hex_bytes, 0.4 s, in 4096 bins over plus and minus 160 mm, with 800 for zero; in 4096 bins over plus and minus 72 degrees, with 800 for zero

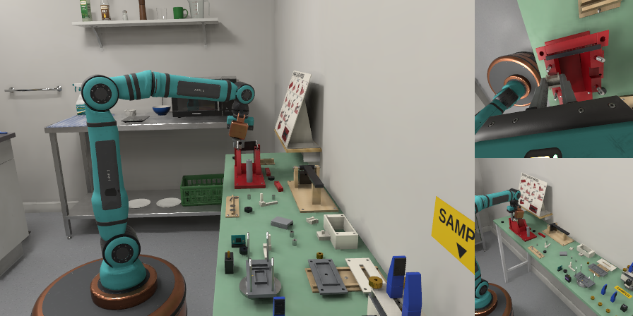R -4 363 1547, -9 99 8, 100 9 1, 24. Camera 490, -1 26 96, 100 3 0

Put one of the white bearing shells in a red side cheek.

7EF7F182D800800800FF4
